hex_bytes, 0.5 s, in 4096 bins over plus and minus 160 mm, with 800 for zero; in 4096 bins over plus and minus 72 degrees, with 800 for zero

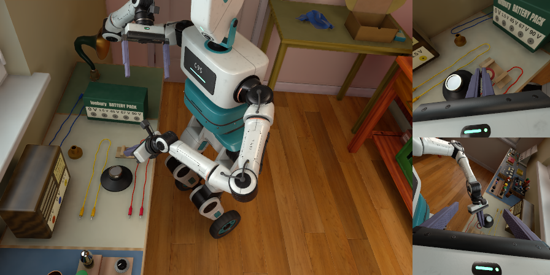R -129 691 915, 14 63 -76, -92 -20 -33, 128. L -202 1007 821, -61 70 36, 50 0 86, 5. Base. Camera 1081, 8 73 68, 99 -11 0

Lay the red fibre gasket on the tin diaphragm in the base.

80080080080080080000081B4577549587FD6A0FFF800800800
